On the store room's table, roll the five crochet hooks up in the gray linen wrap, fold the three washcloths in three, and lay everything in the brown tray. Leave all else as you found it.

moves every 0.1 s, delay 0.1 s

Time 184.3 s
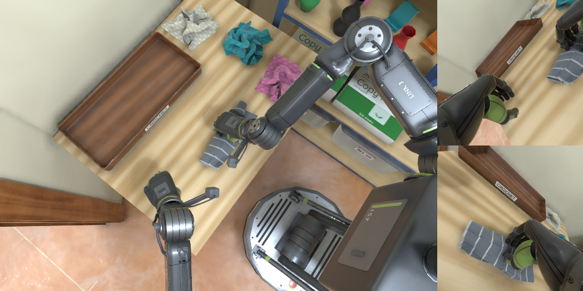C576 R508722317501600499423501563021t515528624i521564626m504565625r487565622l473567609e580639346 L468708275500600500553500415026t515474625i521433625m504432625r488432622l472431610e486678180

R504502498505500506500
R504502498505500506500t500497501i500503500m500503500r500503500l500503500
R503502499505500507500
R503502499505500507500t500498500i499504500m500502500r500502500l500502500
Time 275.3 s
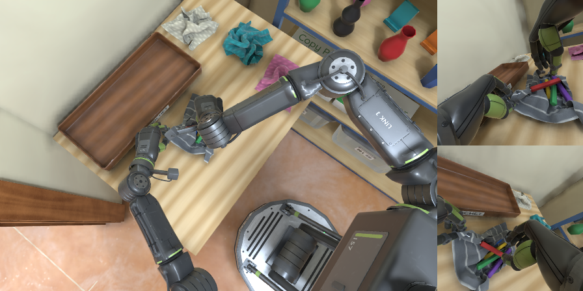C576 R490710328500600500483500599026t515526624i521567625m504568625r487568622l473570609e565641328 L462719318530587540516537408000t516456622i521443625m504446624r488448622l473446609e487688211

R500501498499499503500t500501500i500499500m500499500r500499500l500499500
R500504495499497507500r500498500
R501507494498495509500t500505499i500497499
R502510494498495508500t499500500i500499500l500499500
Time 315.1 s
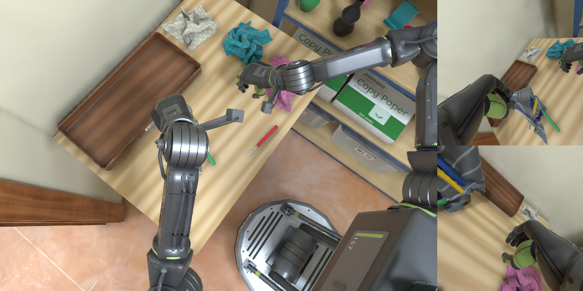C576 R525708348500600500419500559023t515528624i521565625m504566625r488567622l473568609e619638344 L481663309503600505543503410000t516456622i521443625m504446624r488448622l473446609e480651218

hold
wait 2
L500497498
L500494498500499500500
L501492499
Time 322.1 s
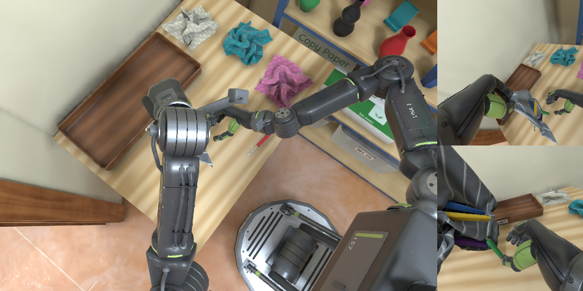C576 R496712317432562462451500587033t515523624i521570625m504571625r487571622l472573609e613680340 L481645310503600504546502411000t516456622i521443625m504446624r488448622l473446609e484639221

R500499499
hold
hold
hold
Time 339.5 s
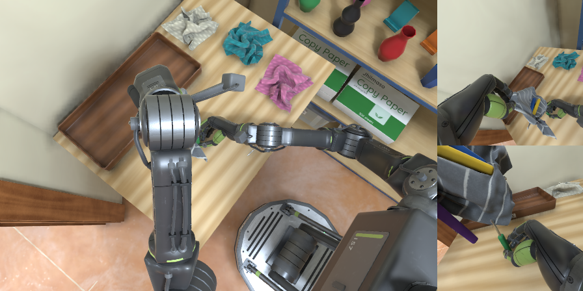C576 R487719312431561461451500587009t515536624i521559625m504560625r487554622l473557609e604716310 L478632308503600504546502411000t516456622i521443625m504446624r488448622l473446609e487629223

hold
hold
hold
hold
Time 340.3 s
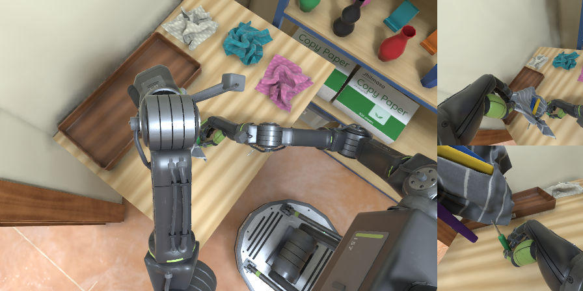C576 R488718312432563462451501587009t515536624i521559625m504560625r487554622l473557609e605715312 L478632308503600504546502411000t516456622i521443625m504446624r488448622l473446609e487629223

R518489505504497495500
R520488506504496493500
R522488506505496492500
R524489505507496490500
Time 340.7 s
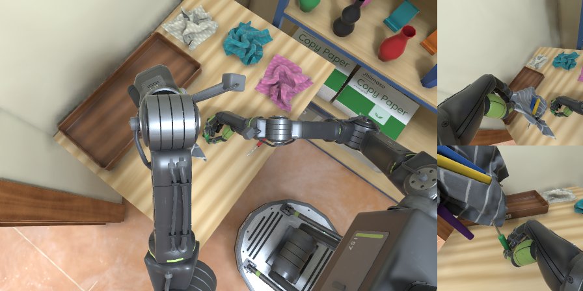C576 R495715314439570462448500585009t515536624i521559625m504560625r487554622l473557609e609711317 L478632308503600504546502411000t516456622i521443625m504446624r488448622l473446609e487629223

R524492505508496489500e507486515
R522494504508495488500e504486513
R520496503509495487500
R519496503510495487500
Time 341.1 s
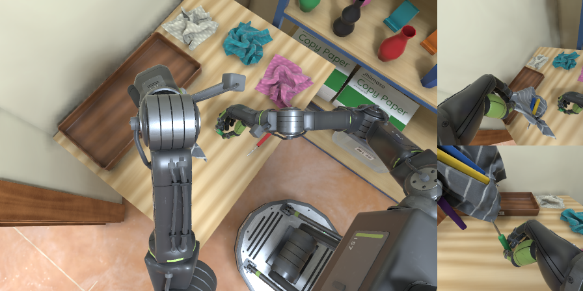C576 R506713317453582467443500582009t515536624i521559625m504560625r487554622l473557609e612705324 L478632308503600504546502411000t516456622i521443625m504446624r488448622l473446609e487629223

R518496502510495486500
R517496502511495486500
R516496502511496486500
R516497500511496486500
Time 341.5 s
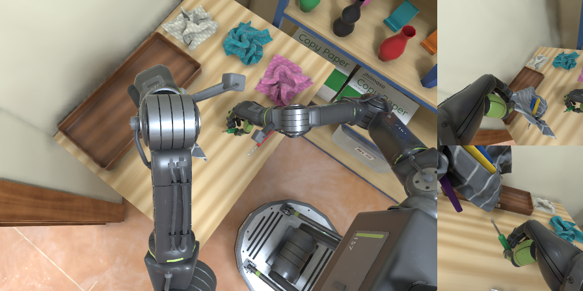C576 R514712319472594478437499578009t515536624i521559625m504560625r487554622l473557609e611698329 L478632308503600504546502411000t516456622i521443625m504446624r488448622l473446609e487629223

R515497500512496486500
R514498500512496486500
R513498500512496487500e490482510
R513499500512497487500e491478512
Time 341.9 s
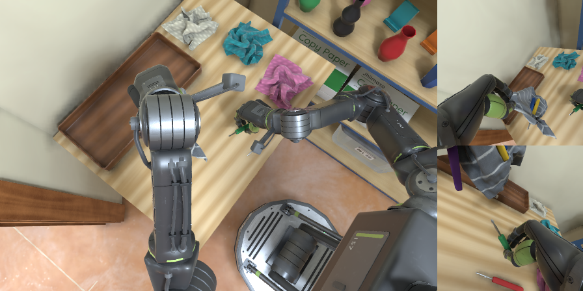C576 R522712321495600496432500573009t515536624i521559625m504560625r487554622l473557609e606691334 L478632308503600504546502411000t516456622i521443625m504446624r488448622l473446609e487629223

R514501501512498488500e492480510
R513505500512497488500e491483507
R512507500512497488500e491485506
R511509500511498489500e491486505
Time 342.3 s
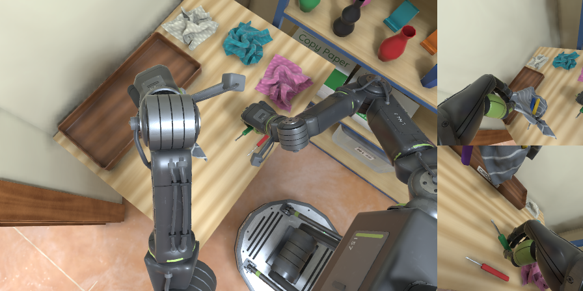C576 R528713322511599512429499571009t515536624i521559625m504560625r487554622l473557609e604685337 L478632308503600504546502411000t516456622i521443625m504446624r488448622l473446609e487629223

R509511499510498490500e490488503
R506512499510498490500e488490502
R504513498509498491500e485492500
R502515497508499492500e485493500
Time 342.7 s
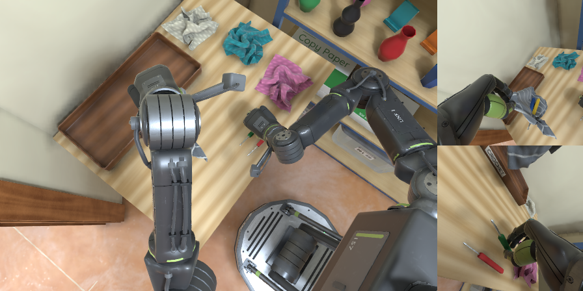C576 R532718323526593528427500568009t515536624i521559625m504560625r487554622l473557609e600679338 L478631308503600504546502411000t516456622i521443625m504446624r488448622l473446609e487628223

R501516497507500493500e484494499
R500516497506500495500e485495498
R500514498504500496500e489495499
R500507498502500498500e494496500
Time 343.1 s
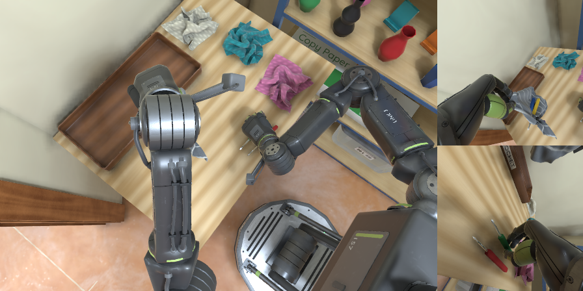C576 R533725323535586538426500568009t515536624i521559625m504560625r487554622l473557609e593677338 L478632308503600504546502411000t516456622i521443625m504446624r488448622l473446609e487629223

R501502499
hold
hold
hold
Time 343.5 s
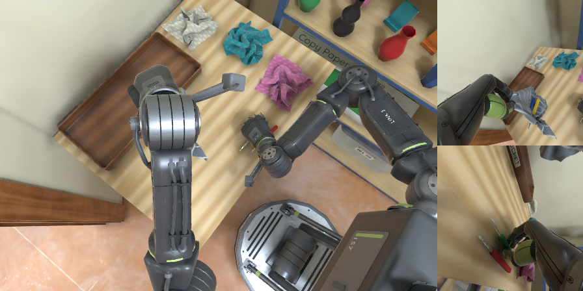C576 R534727323536585539426500568009t515536624i521559625m504560625r487554622l473557609e591676338 L478632308503600504546502411000t516456622i521443625m504446624r488448622l473446609e487628223

Rt500506498i500496499
Rt500502500i500499500m500499500
Rt500499500i500501500m500501500r500501500l500501500
Rt500497500i500503500m500503500r500504500l500504500
Rt500496500i500504500m500505500r500505500l500505500
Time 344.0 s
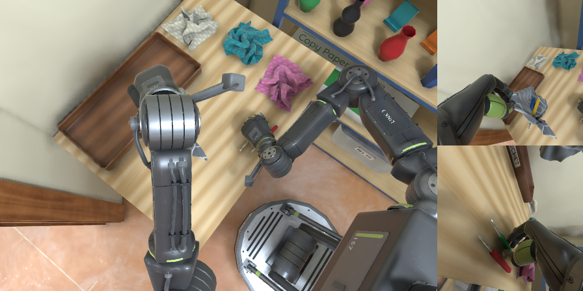C576 R534727323536585539426500568011t515535624i521561625m503561625r487555622l473557609e592676338 L478632308503600504546502411000t516456622i521443625m504446624r488448622l473446609e487629223

hold
Rt500496500m500502500r500509500l500508500
Rt500497500i500501500r500507500
Rt500497500
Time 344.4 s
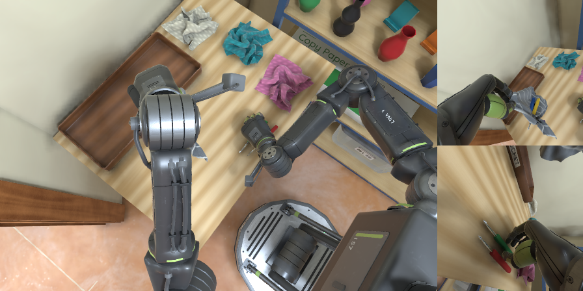C576 R534727323536585539426500568018t515531624i521564625m503565625r487561622l473563609e592676338 L478632308503600504546502411000t516456622i521443625m504446624r488448622l473446609e487629223

R500497498i500501500
R500496498e496493501
hold
hold
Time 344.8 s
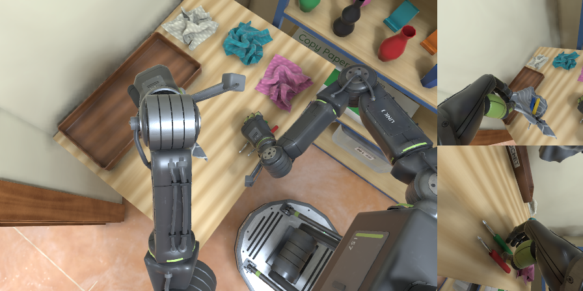C576 R533726323536585539426500568021t515529624i521565625m503565625r487566622l473568609e591675338 L478632308503600504546502411000t516456622i521443625m504446624r488448622l473446609e487629223

hold
hold
hold
R499490497498500503500e501490503
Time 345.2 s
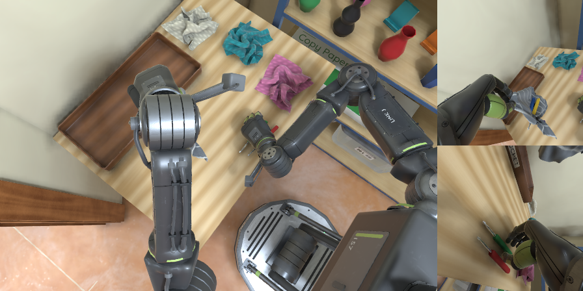C576 R533726323536585539426500568021t515529624i521565625m503565625r487566622l473568609e591674338 L478632308503600504546502411000t516456622i521443625m504446624r488448622l473446609e487629223

R498480495495500506500e504480507
R498471496492499508500e510471510
R500468498490499510500t500499500i500501500m501501500r500501500e518468511
R501465501490499512500e527473511
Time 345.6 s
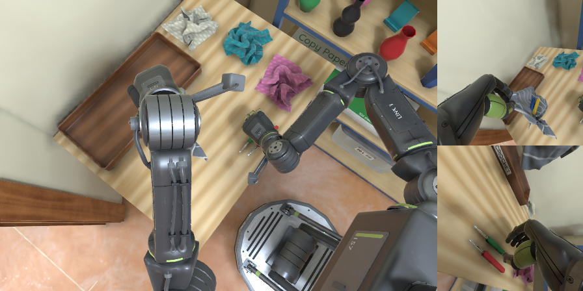C576 R532718322528591532426499567021t515529624i521565625m503565625r487566622l473568609e593667341 L478632308503600504546502411000t516456622i521443625m504446624r488448622l473446609e487629223

R501464503490498513500t500498500i500502500m500502500r500502500l500502500
R501464505490496514500
R501466507492495515500t500497500i500502500m500502500r500502500l500503500
R502471509494495514500
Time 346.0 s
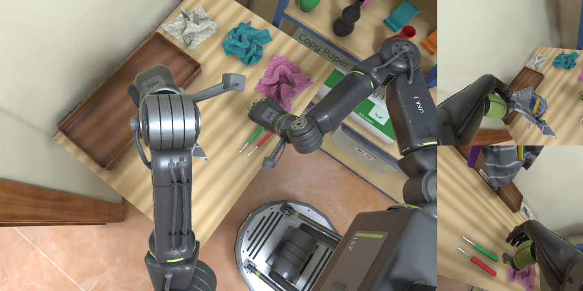C576 R532702324505598517423493564026t515527624i521567625m504567625r487568622l473570609e611656345 L478631308503600504546502411000t516456622i521443625m504446624r488448622l473446609e488629223

R502475509495495513500i500502500m500502500r500502500
R502480508496495511500
R502485507498496509500
R501491504499498505500
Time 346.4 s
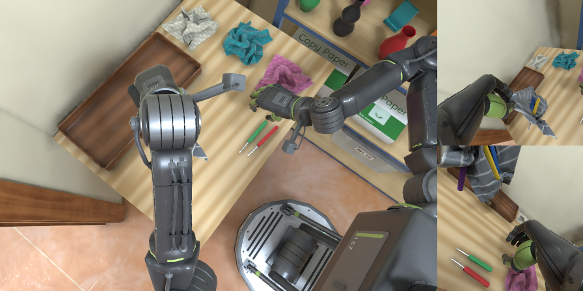C576 R532693327487599511421483559029t515525624i521569625m504569625r487570622l473571609e625654344 L478632308503600504546502411000t516456622i521443625m504446624r488448622l473446609e487629223

hold
hold
hold
hold
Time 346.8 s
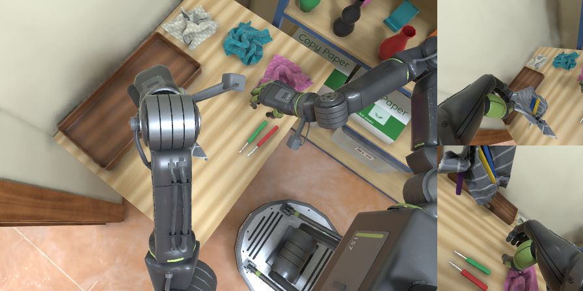C576 R532693328486598511421483559029t515525624i521569625m504569625r487570622l473571609e626654344 L478632308503600504546502411000t516456622i521443625m504446624r488448622l473446609e487629223

L499499496
L496499493
L494500491
L493500489
L493501488
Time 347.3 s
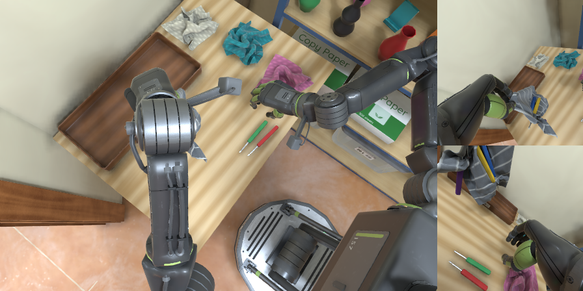C576 R532693328486598511421483559029t515525624i521569625m504569625r487570622l473571609e626654344 L477632307503600504546502411000t516456622i521443625m504446624r488448622l473446609e486629221

L492501488
L491501487
L490501486
L490502485
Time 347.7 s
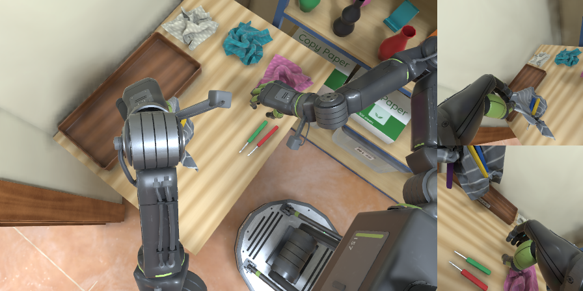C576 R532693328486598511421483559029t515525624i521569625m504569625r487570622l473571609e626654344 L473633302503600504546502411000t516456622i521443625m504446624r488448622l473446609e483631218

L489502485
L489501485
L489501485
L489502485
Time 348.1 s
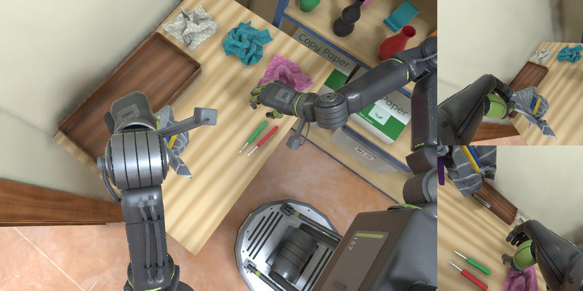C576 R532693328486598511421483559029t515525624i521569625m504569625r487570622l473571609e626654344 L468634296503600504546502411000t516456622i521443625m504446624r488448622l473446609e479634212

L489502485
L489501485
L490501485
L491501486500499500500
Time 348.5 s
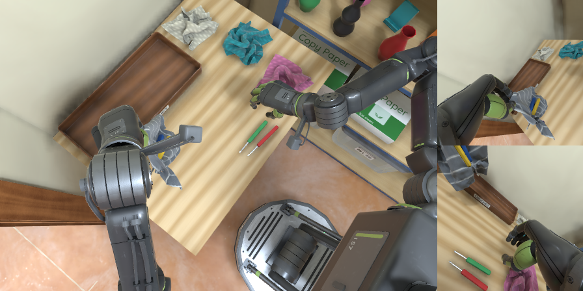C576 R532693328486598511421483559029t515525624i521569625m504569625r487570622l473571609e627654344 L463635291503600504546502411000t516456622i521443625m504446624r488448622l473446609e477636208

L491501488
L492501489
L493501489e496500489
L494500491e497499490
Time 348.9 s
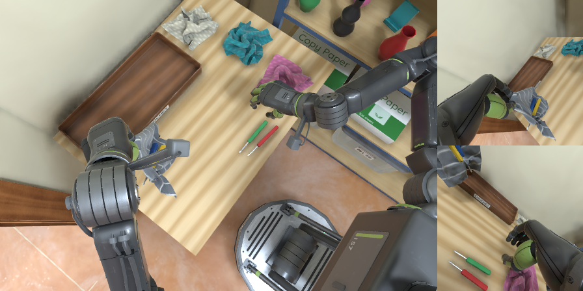C576 R532693328486598511421483559029t515525624i521569625m504569625r487570622l473571609e627654344 L459636286503600504547502412000t516456622i521443625m504446624r488448622l473446609e475637203

L495499492e498500495
hold
hold
hold
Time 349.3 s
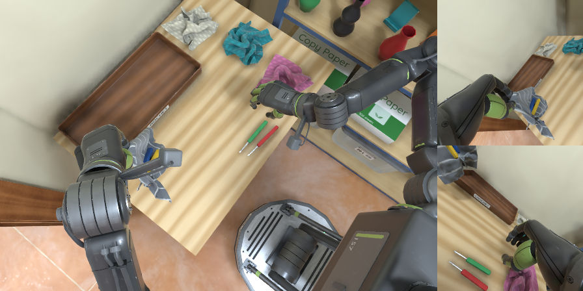C576 R532693328486598511421483559029t515525624i521569625m504569625r487570622l473571609e627654344 L457636283503600504547502412000t516456622i521443625m504446624r488448622l473446609e474637202

hold
L500499498
hold
L500499498501500500500
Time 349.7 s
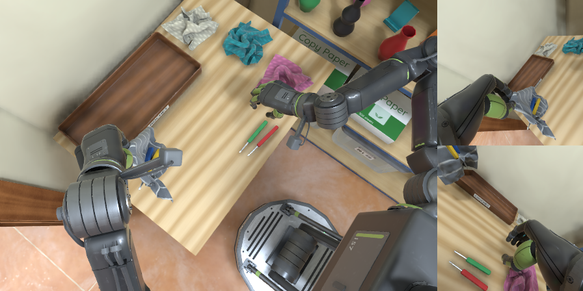C576 R532693328486598511421483559029t515525624i521569625m504569625r487570622l473571609e627654344 L457636283503600504547502412000t516456622i521443625m504446624r488448622l473446609e474637202

hold
hold
R500499497499500500500
R499500494497500501500
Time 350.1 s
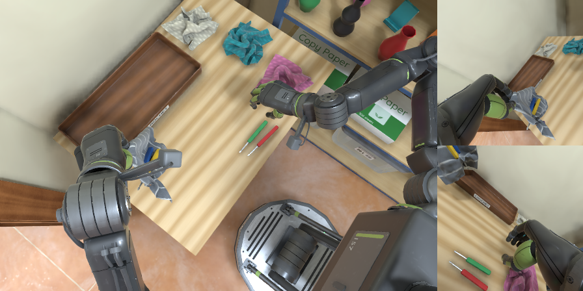C576 R532693328486598511421483559029t515525624i521569625m504569625r487570622l473571609e627654344 L457637283503600505547503412000t516456622i521443625m504446624r488448622l473446609e474638201

R498501490494500502500
R497502485490501503500
R495502480486502504500
R494502475483502504500
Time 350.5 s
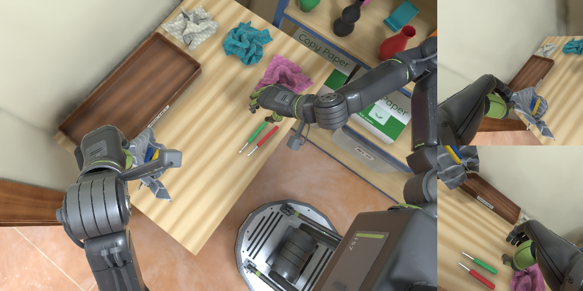C576 R531693324484599502422486561029t515525624i521569625m504569625r487570622l473571609e626655344 L457637283503600505547503412000t516456622i521443625m504446624r488448622l473446609e474638201

R493501470479502505500e496498500
R493500466475504505500
R493497462471505505500
R494494459468506504500e497503500
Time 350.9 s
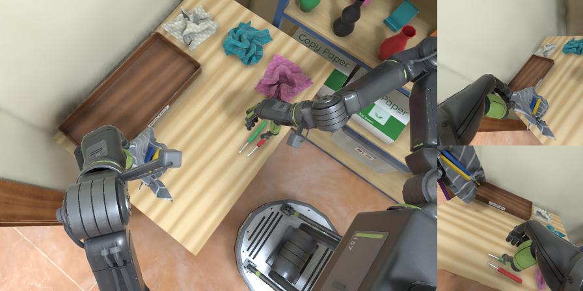C576 R527694311477593473425500566029t515525624i521569625m504569625r487570622l473571609e625655344 L457637283503600505547503412000t516456622i521443625m504446624r488448622l473446609e474638202

R494490457464508502500e497501501
R494486455460509501500e495501500
R494482455457510499500e497504501
R495476456454512496500e496505501
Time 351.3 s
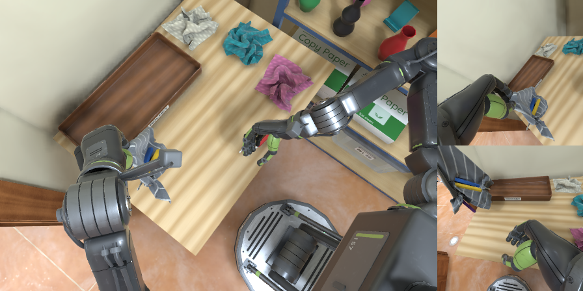C576 R524689289467562429434538564029t515525624i521569625m504569625r487570622l473571609e623656344 L457637283503600505547503412000t516456622i521443625m504446624r488448622l473446609e474638201

R495470459451513493500e495504501
R495467464449513491500e495506500
R494464470446514488500e495504500
R494461477443514484500e496504500
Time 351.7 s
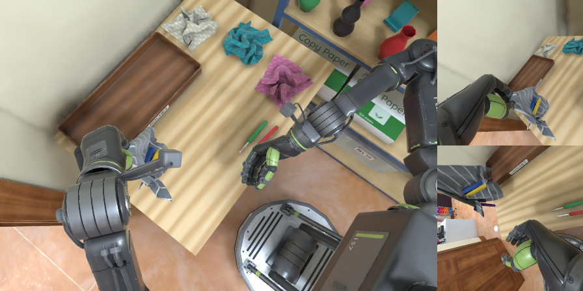C576 R521674272454505412451582530029t515525624i521569625m504569625r487570622l473571609e621658344 L457636283503600505547503412000t516456622i521443625m504446624r488448622l473446609e474638201

R492461485442514480500e495506500
R490462492440513477500e494507500
R489465498439512475500e494507500
R488470505439511474500e495507500
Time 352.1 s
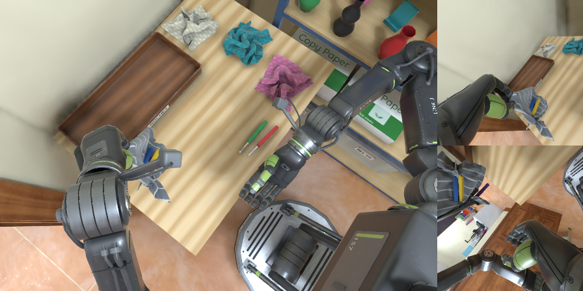C576 R517658268433460437476592468029t515525624i521569625m504569625r487570622l473571609e619660344 L457636283503600505547503412000t516456622i521443625m504446624r488448622l473446609e474638201

R487475510438510473500
R486482515437508472500
R485487518437507472500
R485494520438507472500e494506500
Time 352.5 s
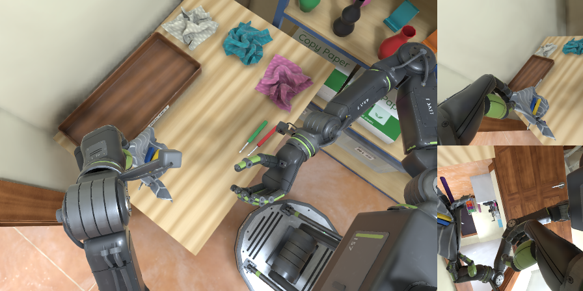C576 R510647274409459490494536407029t515525624i521569625m504569625r487570622l473571609e617662344 L457637283503600505547503412000t516456622i521443625m504446624r488448622l473446609e474638201

R487500521439508473500e494502500
R489505522440508475500e495505499
R490510521441509476500e495505500
R492513520443510478500e494503500
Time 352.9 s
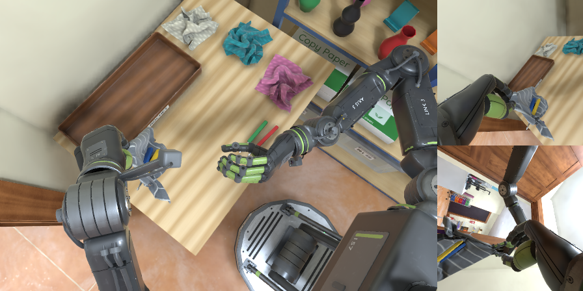C576 R503650286403513520477444420029t515525624i521569625m504569625r487570622l473571609e614664344 L457636283503600505547503412000t516456622i521443625m504446624r488448622l473446609e474638201

R494517519445511480500e495503500
R497521517448512481500e496502500
R500523515451513482500e495501499
R502524513455515483500e494501500
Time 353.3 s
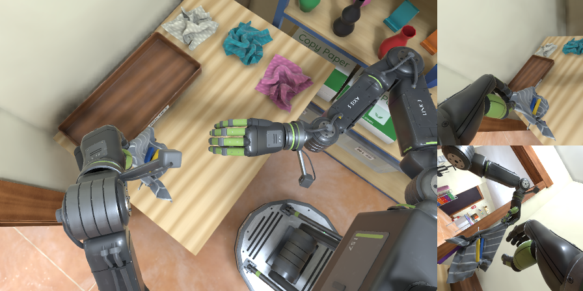C576 R501658294414550510449417478029t515525624i521569625m504569625r487570622l473571609e613665344 L457636283503600505547503412000t516456622i521443625m504446624r488448622l473446609e474637201

R504524511459516485500e494501500
R506524509462516486500e495500500
R508524508466516487500e495500499
R509523507470517488500e495501500
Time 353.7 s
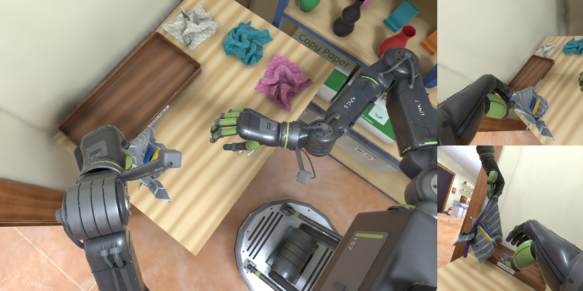C576 R503670298428569489434437541029t515525624i521569625m504569625r487570622l473571609e611665344 L457637283503600505547503412000t516456622i521443625m504446624r488448622l473446609e474638201

R510522505474516489500e496501500
R511520504477515490500e497499500
R511517503480514491500
R510514502484513492500
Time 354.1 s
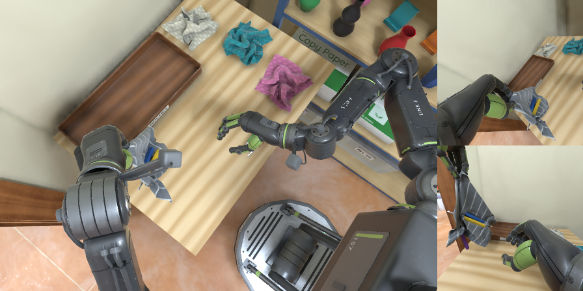C576 R508680301435573476441472575029t515525624i521569625m504569625r487570622l473571609e610665344 L457636283503600505547503412000t516456622i521443625m504446624r488448622l473446609e474638201

R509512501488511493500
R508510501490509494500e497498500
R506507501493507495500
R505504501495504497500
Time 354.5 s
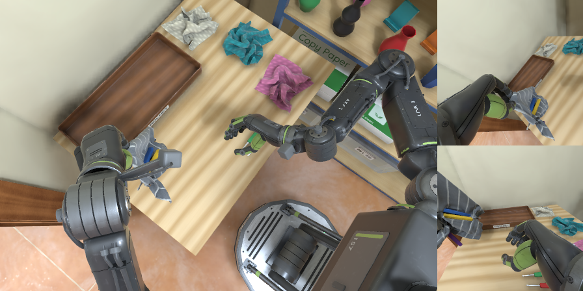C576 R511686301439574472453495588029t515525624i521569625m504569625r487570622l473571609e609666343 L457637283503600505547503412000t516456622i521443625m504446624r488448622l473446609e474638201

R503502499497502498500
hold
hold
hold
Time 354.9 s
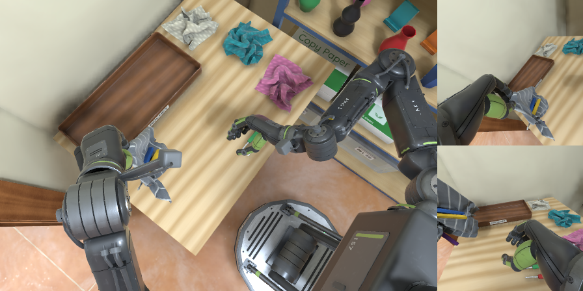C576 R513688302440574471457501590029t515525624i521569625m504569625r487570622l473571609e608666343 L457637283503600505547503412000t516456622i521443625m504446624r488448622l473446609e474638201

R500499498
R495498495500500501500
R489496491t500499500l500501500
R484495487500501501500
R480495485499501502500
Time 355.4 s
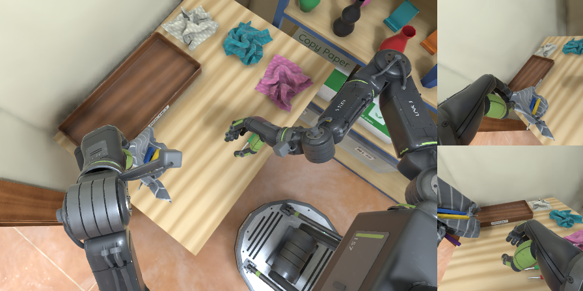C576 R510687300439574471457500590029t515525624i521569625m504569625r487570622l473571609e605667343 L457636283503600505547503412000t516456622i521443625m504446624r488448622l473446609e474638201

R477496483499501503500e468505492
R475497482499502504500m500501500e467504491
R472497482498502505500e467505489
R471497482498503506500t500499500i500501500r500501500e468507487
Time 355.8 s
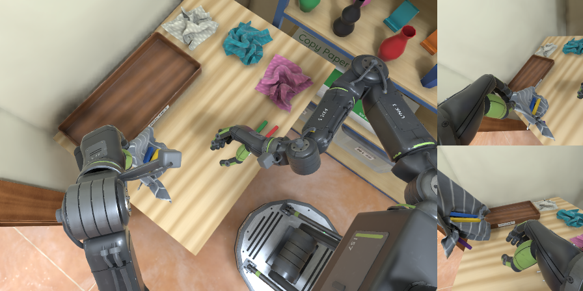C576 R499686293435570471459500591030t515524624i521569625m504570625r487570622l473572609e588669339 L457637283503600505547503412000t516456622i521443625m504446624r488448622l473446609e474638201

R470498483498503507500
R470499484497503507500l499501500
R471503485497503507500
R473505486497503508500
